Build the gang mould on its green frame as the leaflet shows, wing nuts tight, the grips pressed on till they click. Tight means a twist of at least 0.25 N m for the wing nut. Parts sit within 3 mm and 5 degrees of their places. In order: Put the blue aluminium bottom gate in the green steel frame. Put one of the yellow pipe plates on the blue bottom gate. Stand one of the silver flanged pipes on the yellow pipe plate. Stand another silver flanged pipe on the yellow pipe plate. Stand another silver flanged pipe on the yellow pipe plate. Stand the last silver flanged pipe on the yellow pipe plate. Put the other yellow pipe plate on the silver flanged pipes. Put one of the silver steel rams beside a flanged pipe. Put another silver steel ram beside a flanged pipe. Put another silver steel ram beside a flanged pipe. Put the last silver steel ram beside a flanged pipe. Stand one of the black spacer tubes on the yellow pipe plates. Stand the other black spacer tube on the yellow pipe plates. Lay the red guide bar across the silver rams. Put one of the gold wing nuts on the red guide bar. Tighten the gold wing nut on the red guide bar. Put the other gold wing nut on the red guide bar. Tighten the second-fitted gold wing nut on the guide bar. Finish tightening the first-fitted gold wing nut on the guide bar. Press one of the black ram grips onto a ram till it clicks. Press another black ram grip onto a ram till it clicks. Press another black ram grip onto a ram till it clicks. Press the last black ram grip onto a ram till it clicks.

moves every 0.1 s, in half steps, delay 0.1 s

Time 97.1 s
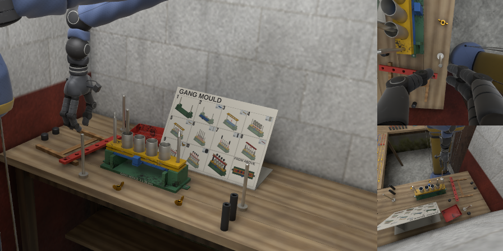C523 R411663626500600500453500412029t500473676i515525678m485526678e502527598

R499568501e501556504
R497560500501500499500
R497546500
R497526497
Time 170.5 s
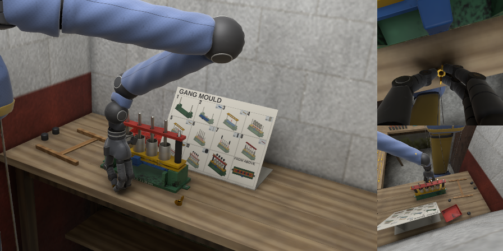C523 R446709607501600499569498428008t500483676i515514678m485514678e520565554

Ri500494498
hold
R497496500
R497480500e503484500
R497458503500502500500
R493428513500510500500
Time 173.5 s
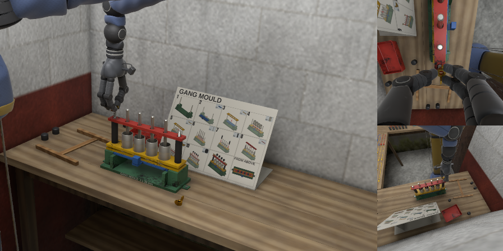C523 R437655654499600497448497415008t500483676i515515678m485514678e508522588

R500512500
R497506500
hold
hold
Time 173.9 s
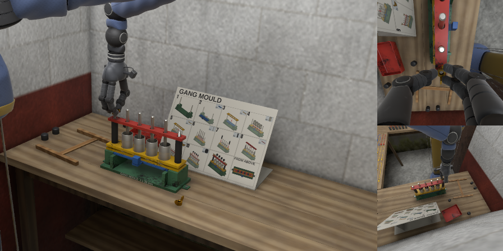C523 R438657654499600497448497415008t500483676i515515678m485514678e508525588

R497508500
R497520500
hold
R496504499
Rt500507497m500493497
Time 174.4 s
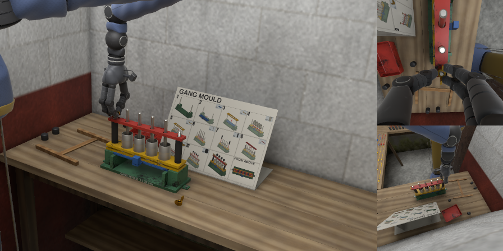C523 R438660654499600497448497415008t500484676i515515678m485514678e508527588

hold
Rt500506498i500495499m500495498
Rt500502500i500498500m500498500
R497500500t500499500i500501500m500501500
Rt500498500i500502500m500502500
Rt500497500i500504500m500504500
Rt500496500i500505500m500505500
Rt500488500i500514500m500515500
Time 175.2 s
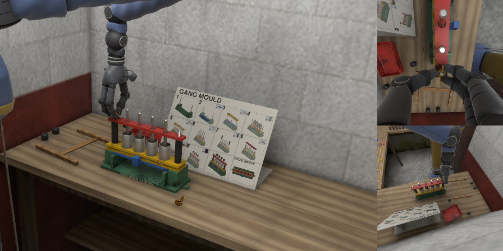C523 R438660654499600497448497415012t500481676i515517678m485516678e508527588

Rt500488500i500514500m500515500
Ri500510500m500511500
Ri500504500m500504500
R497496494
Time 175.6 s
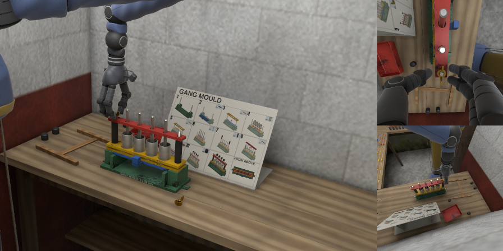C523 R438660654499600497448497415038t500469677i515530678m485530678e508527588

R503494475503498497500e510494479
R506492455506496497500e519492459
R499492448
R489496452503498500500
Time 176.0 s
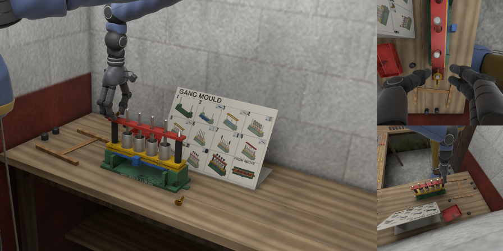C523 R439659649500600499449499414040t500468676i515531678m485531678e510525584

R478498466500496500500
R466500474
R458498491499496499500t500504500
R453498506500496500500
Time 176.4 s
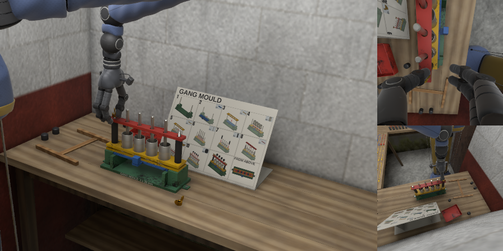C523 R436659641500600500450500413043t500465677i515531678m485531678e511526581

R456498523t500502500
R469500531499496501500e483500531
R485500537
R504498541t500497500
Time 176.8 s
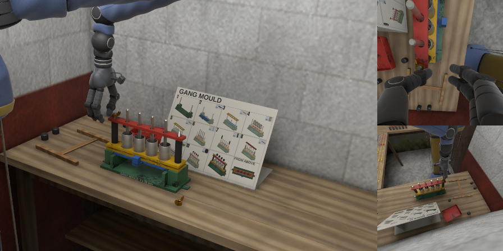C523 R428659644500600500452500412037t500471676i515531678m485531678e508526589

R519498534t500496500
R529500524t500495501
R537498509t500495501
R540498495t500495501
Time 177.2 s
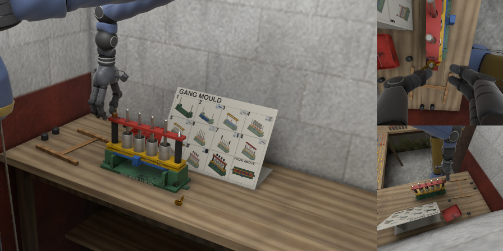C523 R431660651500600500453500412038t500470676i515531678m485531678e507526590

R531498478
R520498466
R505498462e513498473
R491498462t500502500
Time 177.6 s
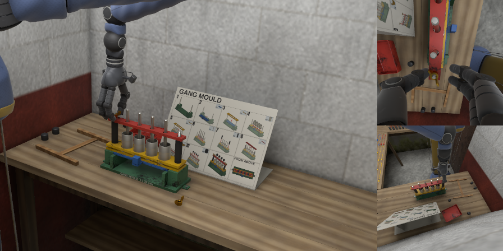C523 R438660648499600500453500412044t500464677i515531678m485531678e511526583

R475498469t500504500
R464500477t500505499
R456498492t500507499
R452498511t500506499
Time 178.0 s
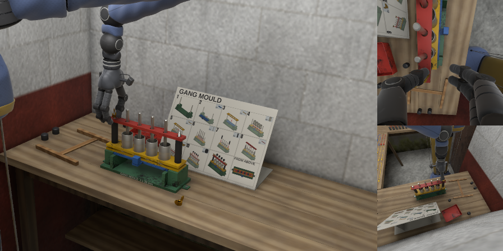C523 R436660641500600500452500412044t500464677i515531678m485531678e511526582

R456498529t500504499
R471498536500498500500t500501500
R490500538t500499500e487498521
R507500538t500496501
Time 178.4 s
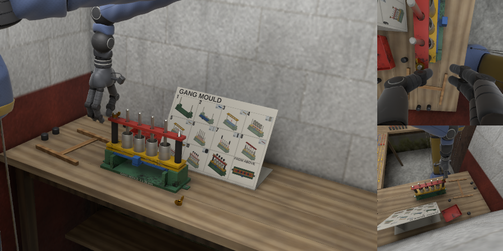C523 R428660645500600500452500412036t500472675i515531678m485531678e507527589

R522498531t500495501
R532496522t500494501
R538498505t500494501
R537500489t500495501
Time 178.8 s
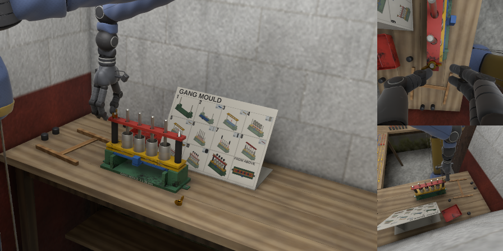C523 R432660651500600500453500412038t500470676i515531678m485531678e507526590

R529498475
R517498466
R502498462t500501500
R488498462e506500486
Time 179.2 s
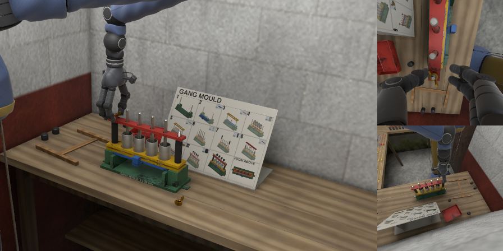C523 R438660647500600500453500412044t500464677i515531678m485531678e511526583

R471498470t500504500
R461498483t500505500
R455498497t500506499
R452498514t500505499
